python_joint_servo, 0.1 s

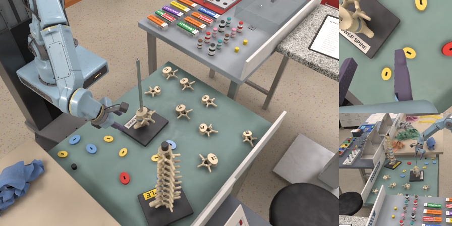R joints 14 31 -14 101 39 62 52, 598 -125 145, 39 44 -81, 75 -66 1, 57. Torso joints 385. Base. Camera 1070 -514 967, -35 51 -78, 81 59 2
arm.servo_j([0.248, 0.544, -0.247, 1.762, 0.686, 1.082, 0.902])
arm.gripper.move(0.057)
torso.move(0.385)
base.move(0.000, 0.000, 0.000)

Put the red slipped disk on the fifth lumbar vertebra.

arm.servo_j([0.352, 0.679, -0.205, 1.552, 0.541, 1.274, 0.774])
